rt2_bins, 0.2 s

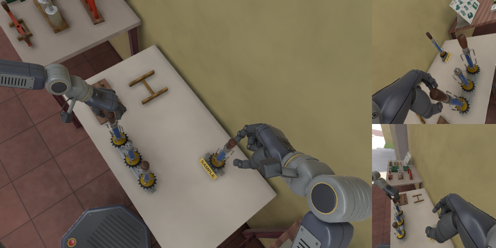R 476 -211 1391, -21 37 -90, 87 49 0, 24, tips 15 20 124, 15 74 125, 7 43 74, -10 40 66, -22 39 60. L 443 205 1059, 0 0 -100, -61 79 0, 37, tips 15 -21 124, 24 -73 125, 6 -73 125, -10 -40 66, -22 -39 59. Base. Camera 232 -172 1946, 37 15 -92, 59 -80 10

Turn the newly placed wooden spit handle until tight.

0 128 128 128 128 128 128 192 128 128 128 128 128 128 128 128 128 128 128 128 128 128 128 127 127 128 129 128 162 158 128 128 128 128 128 128 128 128 128 128 128 128 128 128 128 128 128 128
